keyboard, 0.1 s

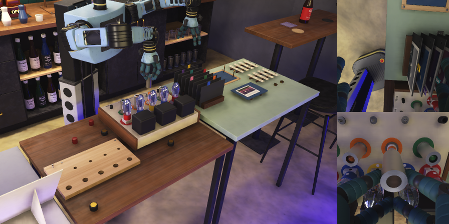R -36 730 1449, 9 99 -10, 76 -1 65, 22, tips 18 -18 130, 19 20 131, -19 5 126, -19 -4 126. L 160 647 1792, 0 100 0, 69 0 -73, 112, tips 19 66 131, 19 -66 131, -19 -66 131, -19 66 131. Base. Camera 952, 4 54 84, 100 -7 0

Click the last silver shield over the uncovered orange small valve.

R> f9 s1 x15
